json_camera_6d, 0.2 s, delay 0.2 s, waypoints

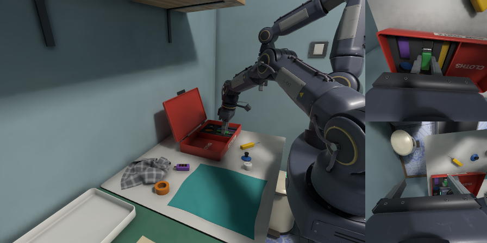R 389 -172 965, 4 93 36, -49 33 -81, 110. L 211 46 1016, -8 90 42, -49 34 -81, 23. Base. Camera 451, -4 -93 -36
{"right": {"position": [0.389, -0.172, 0.965], "rotation": [0.871, 0.141, -0.470, -0.489, 0.330, -0.807], "gripper": 0.110}, "left": {"position": [0.211, 0.046, 1.016], "rotation": [0.869, 0.272, -0.413, -0.488, 0.336, -0.806], "gripper": 0.023}, "base": [0.000, 0.000, 0.000]}

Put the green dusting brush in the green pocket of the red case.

{"right": {"position": [0.388, -0.172, 0.964], "rotation": [0.871, 0.142, -0.470, -0.489, 0.331, -0.807], "gripper": 0.110}, "left": {"position": [0.211, 0.047, 1.016], "rotation": [0.869, 0.277, -0.411, -0.488, 0.332, -0.807], "gripper": 0.035}, "base": [0.000, 0.000, -0.001]}
